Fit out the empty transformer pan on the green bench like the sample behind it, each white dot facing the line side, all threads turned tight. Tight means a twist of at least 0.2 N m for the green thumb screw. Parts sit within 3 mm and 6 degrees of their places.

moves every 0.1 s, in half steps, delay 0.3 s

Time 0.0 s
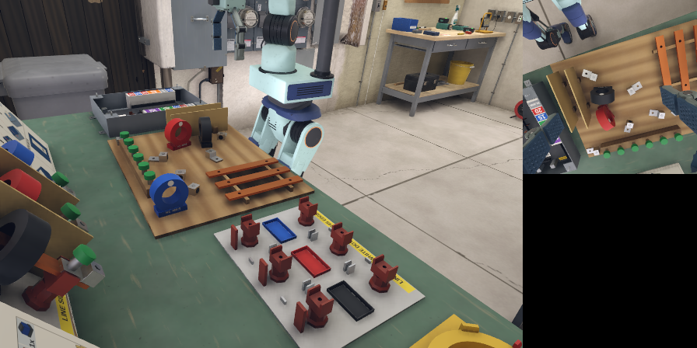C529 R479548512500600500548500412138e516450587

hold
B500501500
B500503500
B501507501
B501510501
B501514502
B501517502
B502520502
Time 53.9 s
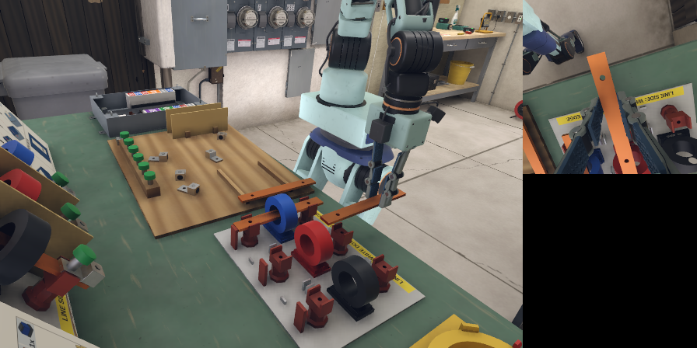C529 R566594404501600502551501414024e558462464

hold
R500500500
hold
hold
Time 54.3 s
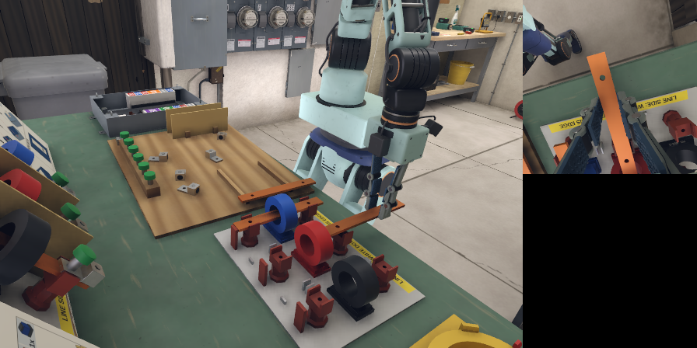C529 R566599404501600501551500414024e558464461

R486500493
R469500484
R457500478
R454500473
R453498471
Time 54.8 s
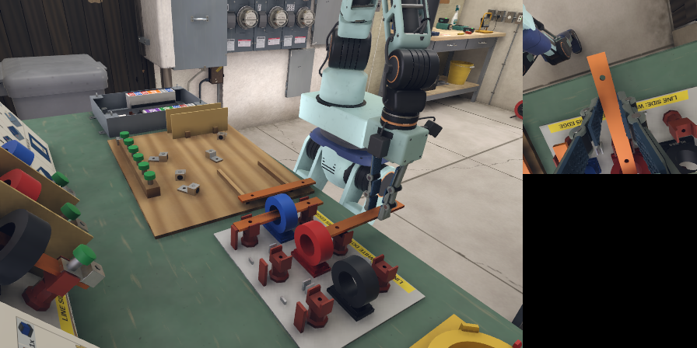C529 R565600403501600501551500414024e558464461

R453498471
R454498473
R454500473
R452500474
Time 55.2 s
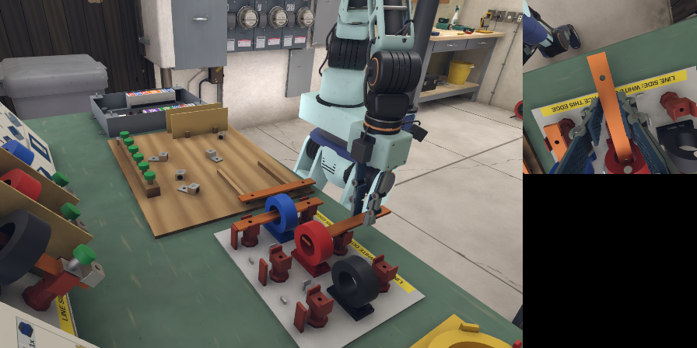C529 R556600397502600502551501414024e553467458

R452500474
R457500473
R463504476499500503500
R477510486498500504500
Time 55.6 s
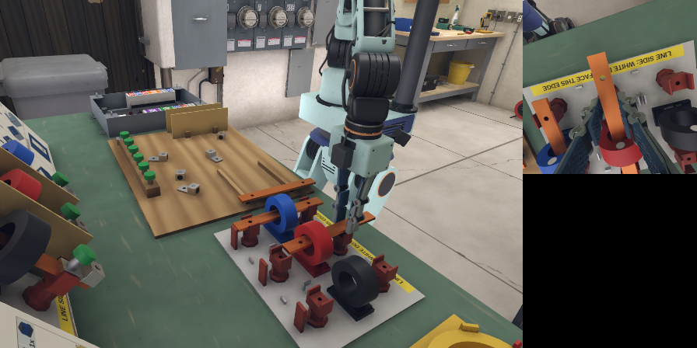C529 R546600391502600502551501414024e549470455

R491516497496500505500
R500512500
R500506500
R499502498
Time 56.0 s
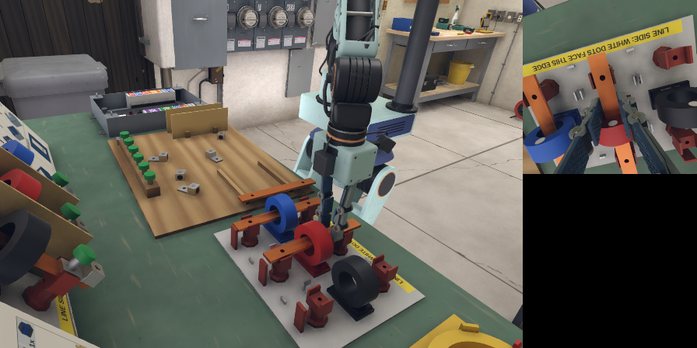C529 R538602387501600502551501414024e545473452

hold
hold
R500502500500500500512
hold
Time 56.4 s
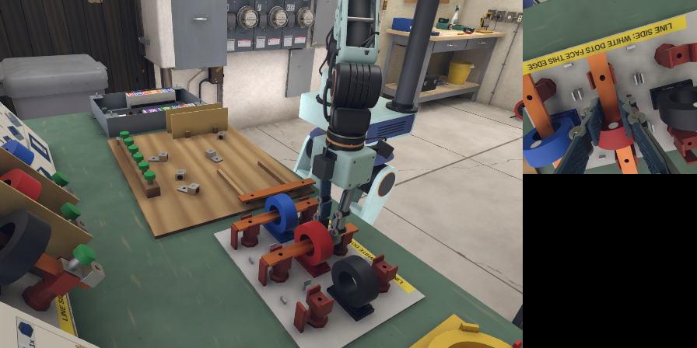C529 R538604387499600500551501414024e546474451

hold
hold
R500490500
R500470500
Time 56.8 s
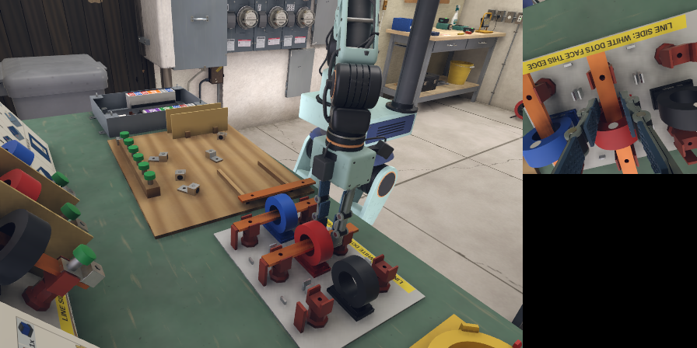C529 R538604387499600500551501414036e546474451

R498440504500492500500
R494414513500478500500
R486414523500460500500
R479440535500442500500
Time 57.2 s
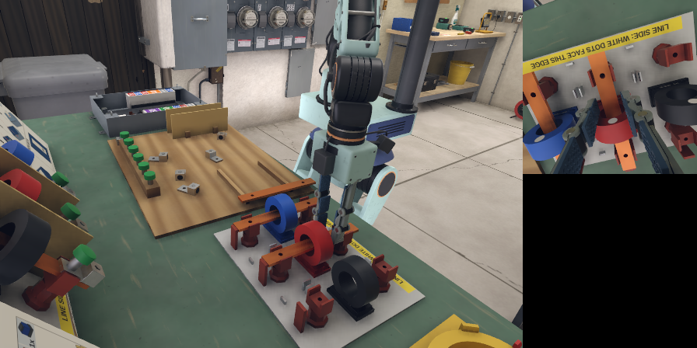C529 R538599387499600500552501414037e546473452

R475474540503430501500
R474496541503424501500
R474506541500424500505
R475508542500424500500
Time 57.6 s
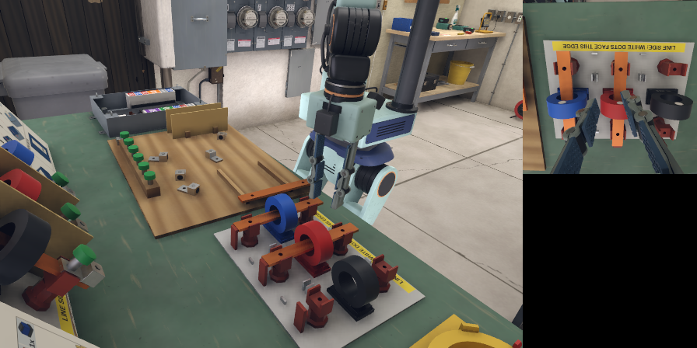C529 R534584392499600499577500437037e545465463

R475508542500424500500
R475508540500424500500
R474506541501424502500
R475506542501422502500
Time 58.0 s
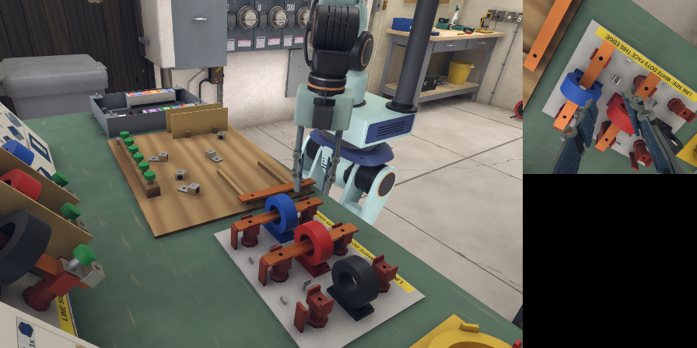C529 R529585401499600499599501489042e541462470

R475508542502424499500
R475508542502424499500
R474508541500424500500
R475508542501424502500
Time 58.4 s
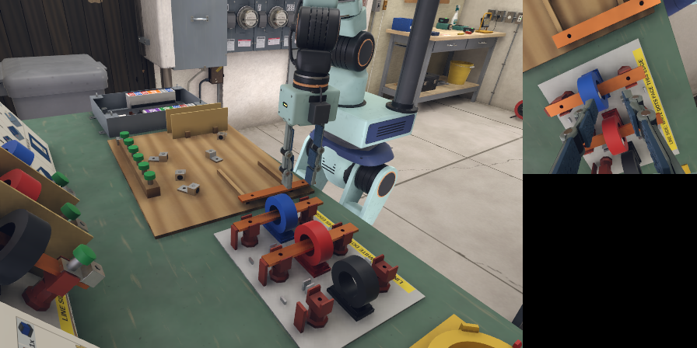C529 R523587410499600499590501544042e537461477

R477508541501424502500
R474506541500424500500
R474506541502424499500
R475508542503424501500
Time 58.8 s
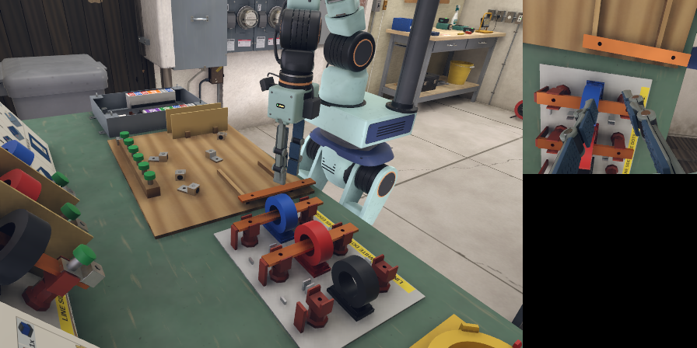C529 R518588419500600500552500585042e532460483

R475510542501424502500
R477512541500424500500
R478524536500432500500
R482544528500450500500
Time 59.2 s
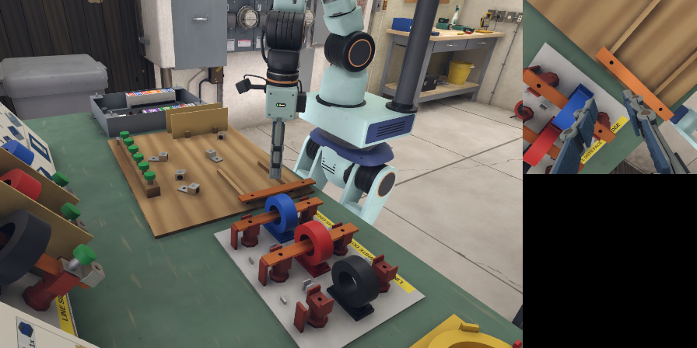C529 R512590428500600501498499600042e528460489

R489550516500468500500
R495542508
R498528501501496502500
R502516499
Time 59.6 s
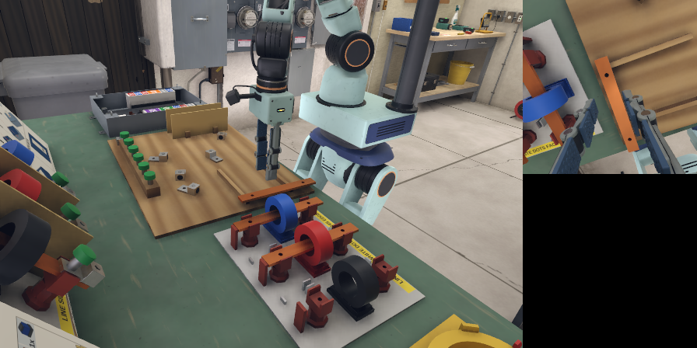C529 R508597435500600500455500589042e522462494

hold
R500502500
hold
hold
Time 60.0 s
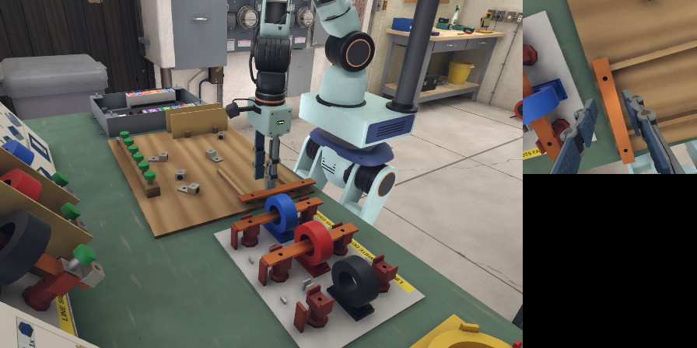C529 R508602435500600501452499587042e518465491

hold
R500514500
R498530501
R500534500
R502528499
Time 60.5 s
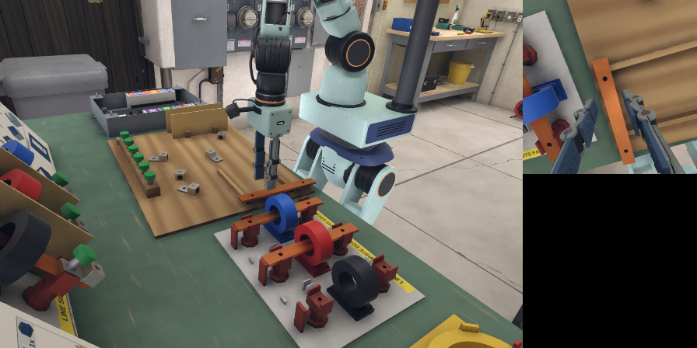C529 R508603435499600501452499588042e518465491

R500518500
R500510500
R500504500
hold
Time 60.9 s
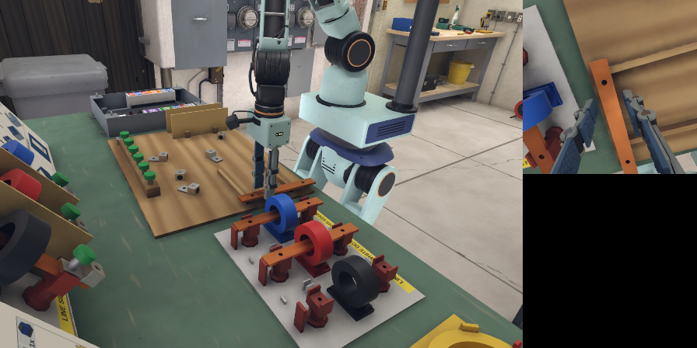C529 R508609435500600501452499588042e515468487

hold
R500500500499500498460
R500500500499500498460
R498500501500500500460
hold
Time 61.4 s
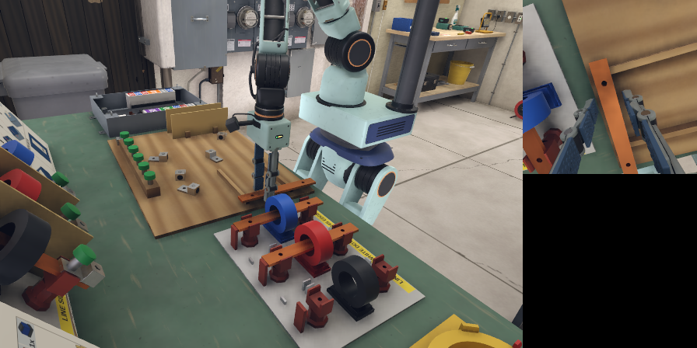C529 R508610435500600501452499588042e514469486

R500500500
hold
hold
hold
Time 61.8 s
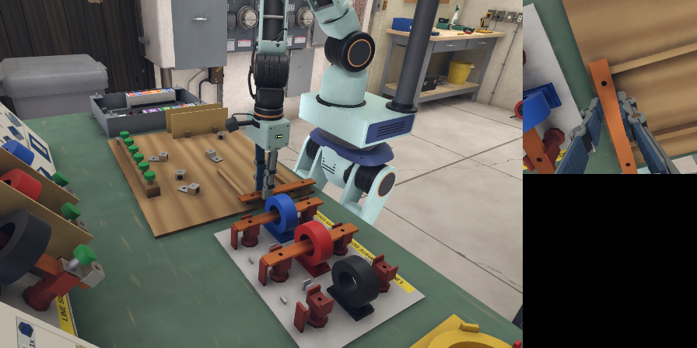C529 R508610435500600501452500588024e514469486

R500478500
R503454498500504500500
R515432490500518500500
R529424479500534500500
R547444465500554500500
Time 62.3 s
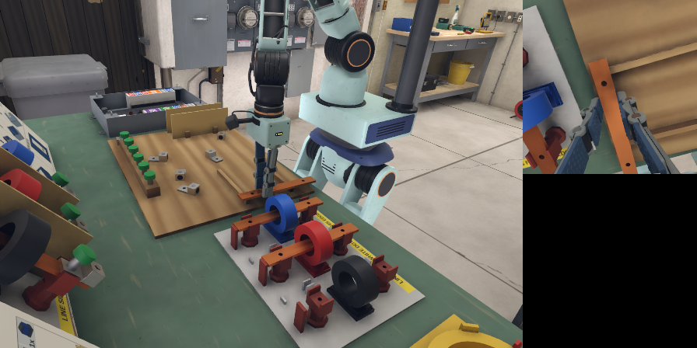C529 R508607435500600500452499588024e515468487

R560470457500570500500
R562486453502574499500
R564486452501576497500
R563486455499576498500
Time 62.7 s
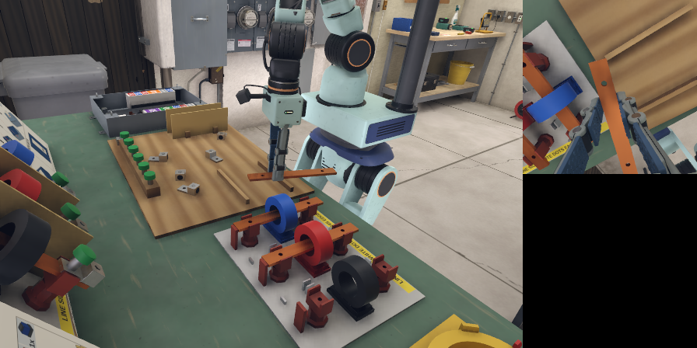C529 R515594430499600500482500598024e526461490

R563486455499576498500
R565488453499576498500
R562488453499576498500
R564486452499578498500
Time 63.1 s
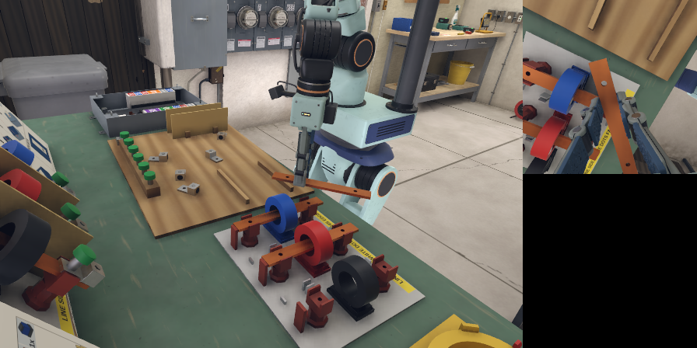C529 R529592420499600500538500592024e534459482

R563486455499576498500
R565486453499576498500
R563488455501576497500
R564486452499578498500
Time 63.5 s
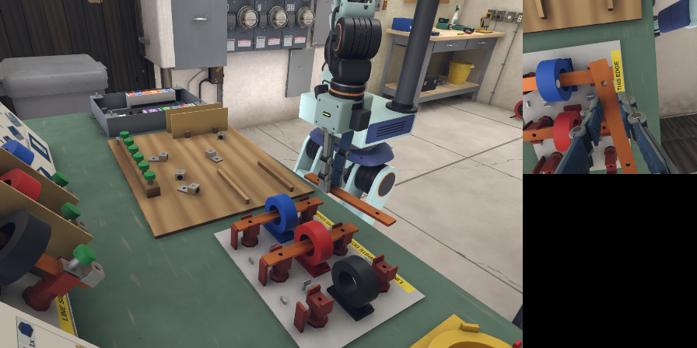C529 R543589410499600501583500556024e542459475

R562486453499576498500
R563486455499576498500
R563486455499576498500
R565488453499576498500
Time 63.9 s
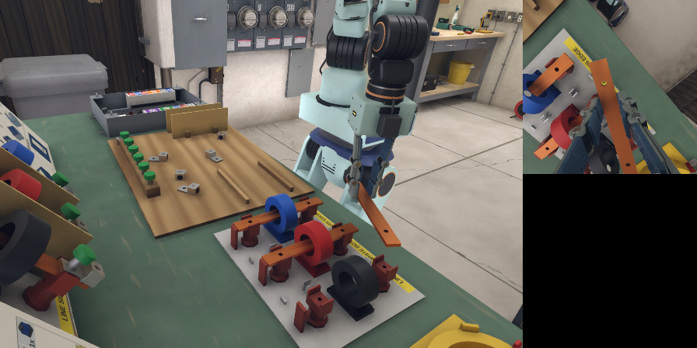C529 R557587399499600501600501503024e549461468

R564490452499576498500
R562504456499574498500
R557522459499568498500
R541548471500550500500
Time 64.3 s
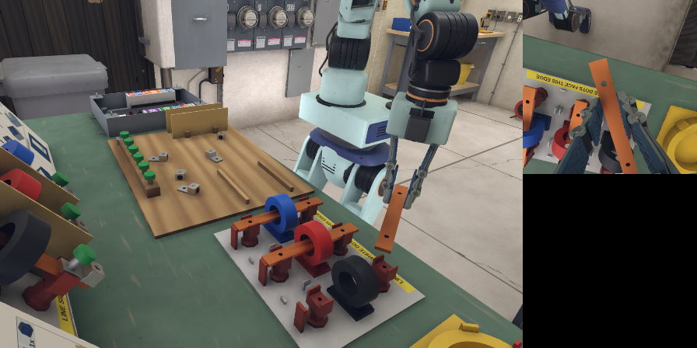C529 R571584390501600502585500448024e557464461

R524564482498530501500
R509556492497514499500
R503536498
R500518500
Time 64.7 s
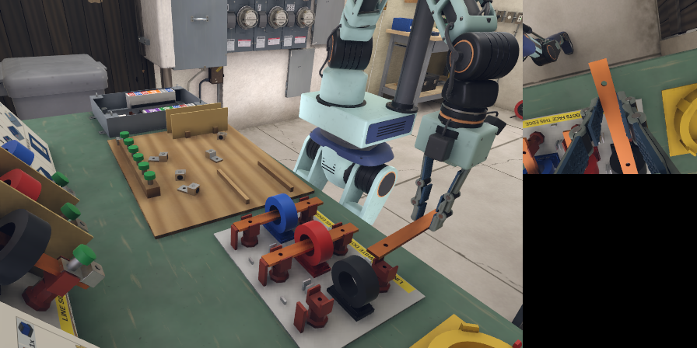C529 R582592382501600502555501417024e565470452

R500510500
hold
R498500501499502503500
hold
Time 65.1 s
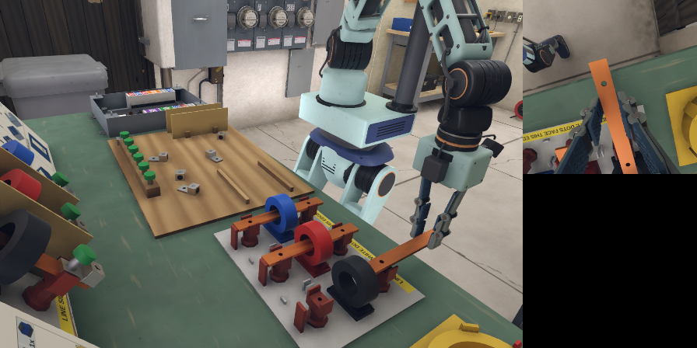C529 R582599381502600501552500415024e566474448

hold
R486498493
R470498483
R459500477
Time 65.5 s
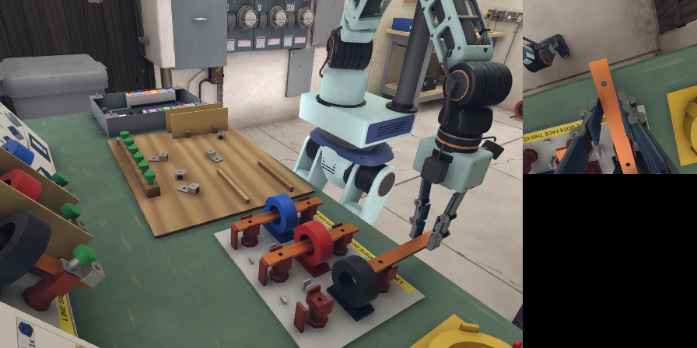C529 R582600381501600501551500414024e566474448

R455500474
R453500471
R453500471
R451500472
